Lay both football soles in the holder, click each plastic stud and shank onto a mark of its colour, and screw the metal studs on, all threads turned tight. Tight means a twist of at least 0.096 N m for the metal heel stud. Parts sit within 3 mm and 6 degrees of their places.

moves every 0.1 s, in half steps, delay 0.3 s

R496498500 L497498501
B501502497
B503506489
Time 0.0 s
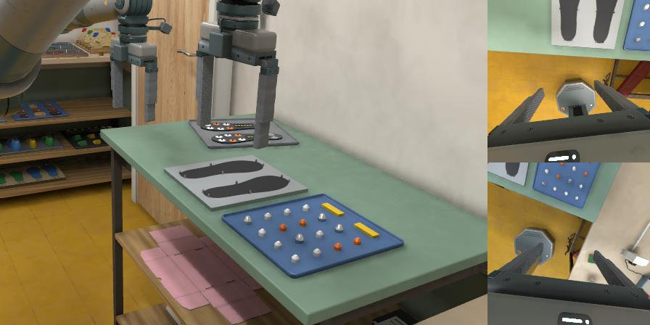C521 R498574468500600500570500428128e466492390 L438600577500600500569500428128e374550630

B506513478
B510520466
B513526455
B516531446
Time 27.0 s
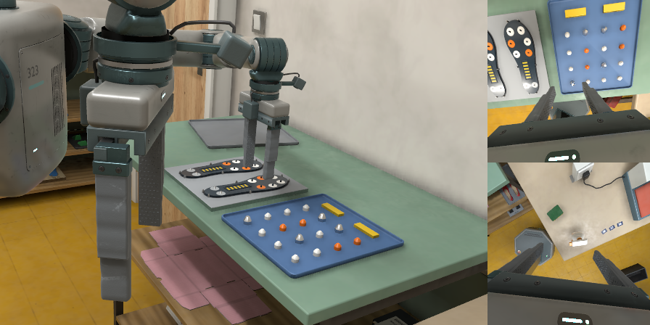C521 R477573368500600500495500400128e399492337 L515620544500600500556500417068e481564621

hold
hold
hold
hold
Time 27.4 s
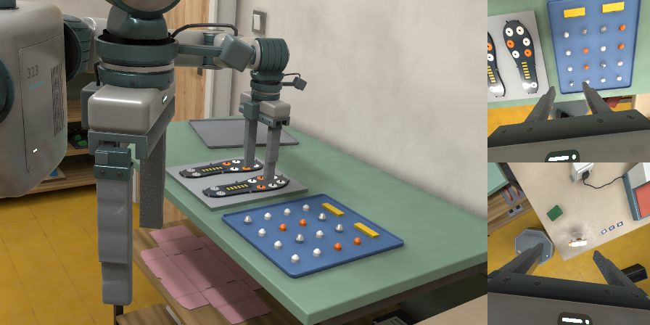C521 R478574367500600500495500400128e399492337 L516620543500600500556501417068e482564620

hold
L525528513500502500460
L552558526500502500460
L573586538500504500464
L581594543
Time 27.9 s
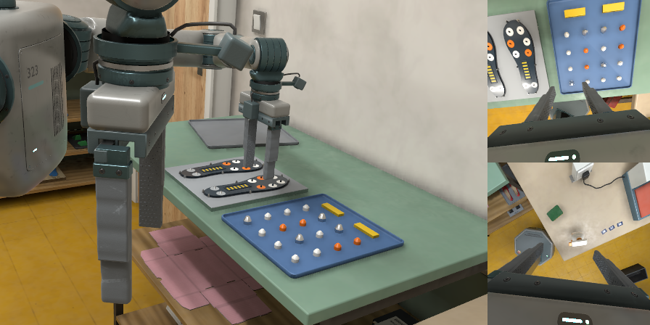C521 R478574367500600500495500400128e399492337 L515620543500600500556500417068e481564620

L583596545501504498500
L578590541501504498500
L554564530
L530534516
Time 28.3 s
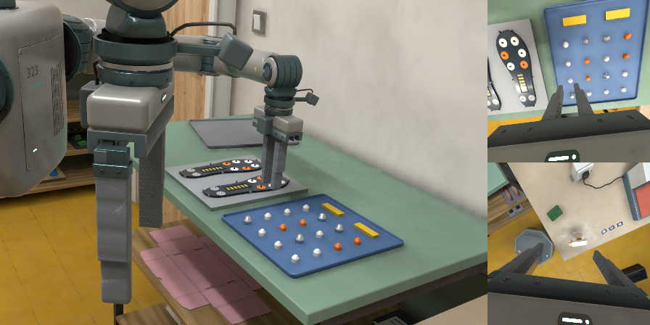C521 R478574367500600500495500400128e399492337 L525631548499600500555501416027e481569620

hold
hold
hold
hold
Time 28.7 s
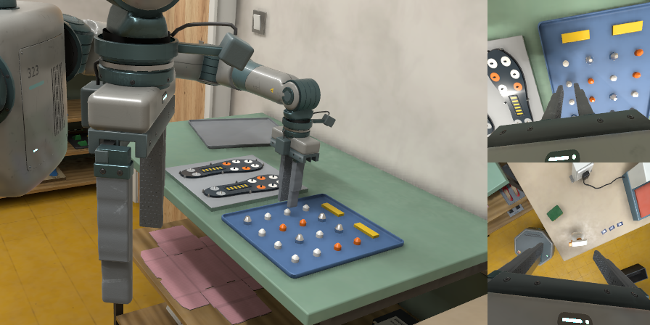C521 R478574367500600500495500400128e399492337 L536643554499600500553501415027e481574618

L497514501
L497528501
L497534501
L497528501
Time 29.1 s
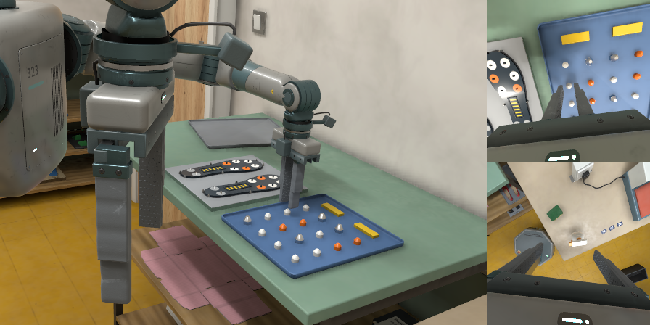C521 R477574367500600500495500400128e399492337 L536643553499600501553501415027e481574618

hold
hold
hold
L499500502498500499473
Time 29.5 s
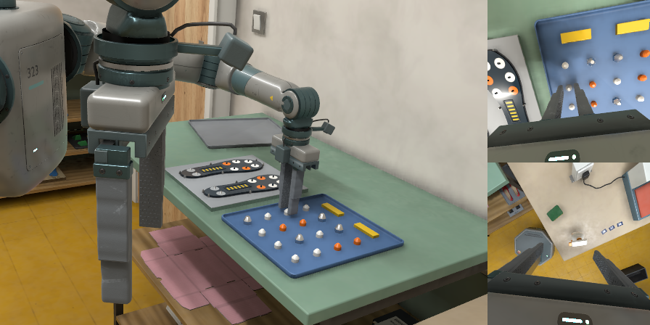C521 R478574367500600500495500400128e399492337 L536648554499600501553501415027e481576618

hold
L499498502
hold
hold
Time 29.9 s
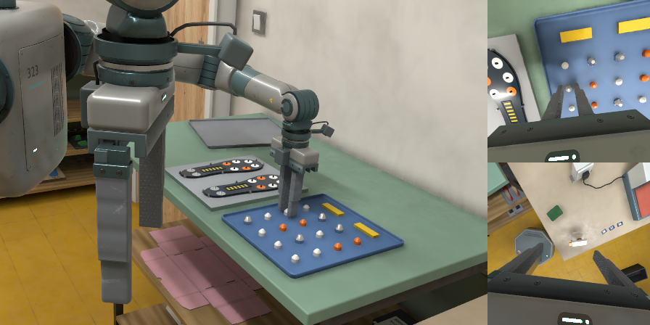C521 R478574367500600500495500400128e399492337 L536649553500600500553501415022e481577618

L498496499
L498490499
L497476501
L496460507
L488446540
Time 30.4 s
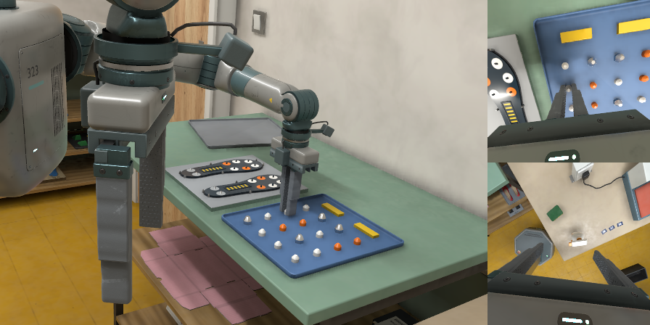C521 R478574367500600500495500400128e399492337 L536649554500600500553500415015e481577618

L479440578
L470454610
L465472621
L466490624
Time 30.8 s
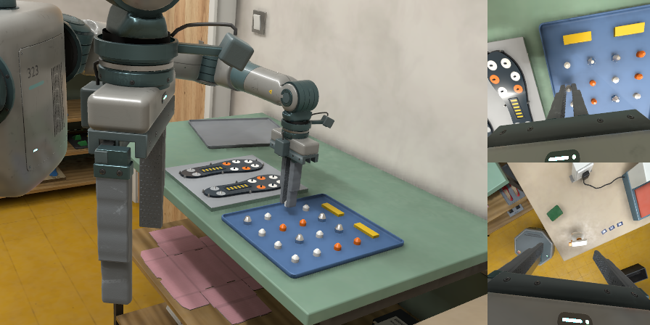C521 R478574367500600500495500400128e399492337 L535643556500600500553500415015e480574619

L467498622e420476560
L467500622502500501500
L466498624
L464498623
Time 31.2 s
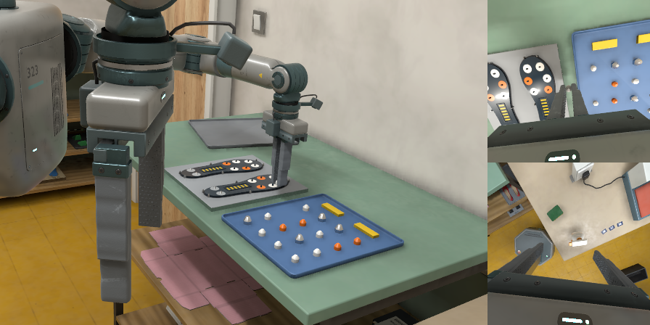C521 R477573367500600500495500400128e399492337 L530638576500600499553499415015e468570631

L466498624
L467500622
L467502622
L467508622
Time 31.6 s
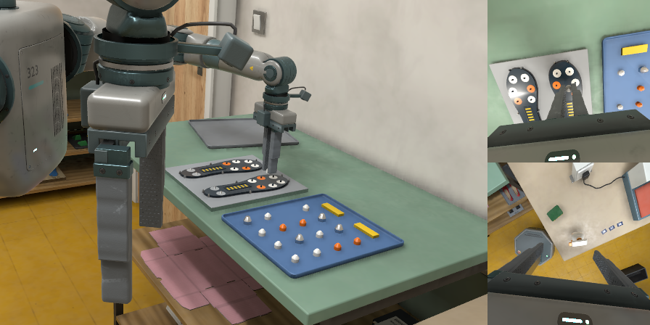C521 R478574367500600500495500400128e399492337 L525638596500600500553500415015e454566640

L468512616
L476512583
L484506546
hold
